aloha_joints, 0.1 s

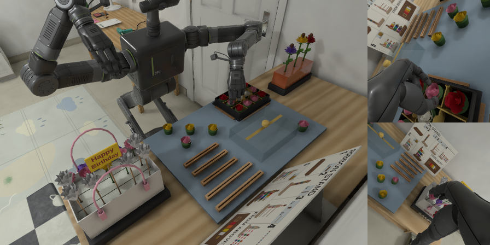R joints 151 73 -70 115 -68 115 -136, 296 -324 354, 0 0 -100, 99 11 0, 96, tips 15 -12 123, 21 106 124, 4 106 125, -13 107 122, -28 104 102. L joints 103 55 -84 122 81 -62 25, 461 123 74, 0 0 -100, -70 71 0, 15, tips 15 -25 124, 15 -68 125, 6 -43 70, -10 -40 62, -22 -39 56. Torso joints 174. Base. Camera 1020 -546 723, -60 42 -67, 62 78 -6
[1.794, 0.953, -1.464, 2.129, 1.409, -1.087, 0.442, 0.16, 0.015, -0.025, 0.124, 0.015, -0.068, 0.125, 0.006, -0.043, 0.070, -0.010, -0.040, 0.062, -0.022, -0.039, 0.056, 2.627, 1.274, -1.213, 2.005, -1.187, 2.013, -2.379, 1.00, 0.015, -0.012, 0.123, 0.021, 0.106, 0.124, 0.004, 0.106, 0.125, -0.013, 0.107, 0.122, -0.028, 0.104, 0.102, 0.174, 0.000, 0.000, 0.000]

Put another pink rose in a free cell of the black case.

[1.803, 0.956, -1.482, 2.131, 1.405, -1.075, 0.445, 0.16, 0.015, -0.024, 0.124, 0.015, -0.069, 0.125, 0.006, -0.043, 0.070, -0.010, -0.041, 0.062, -0.022, -0.039, 0.057, 2.628, 1.274, -1.213, 2.005, -1.187, 2.014, -2.378, 1.00, 0.015, -0.012, 0.123, 0.021, 0.106, 0.124, 0.004, 0.106, 0.125, -0.013, 0.107, 0.122, -0.028, 0.104, 0.102, 0.174, 0.000, 0.000, 0.000]
